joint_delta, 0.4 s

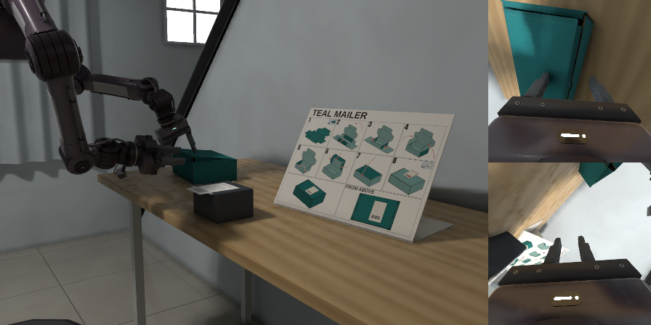R joints 16 54 -92 90 72 -11 -86, 460 -278 131, 99 5 -12, 3 79 62, 33. L joints 40 7 -56 63 -39 -62 1, 580 -9 87, 38 1 -92, -92 -2 -38, 80. Torso joints 861. Base. Camera 9 -1479 329, 48 86 -17, 87 -49 0

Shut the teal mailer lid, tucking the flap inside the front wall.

R428664523525496598926501 L498497475472530528490499 B500500500
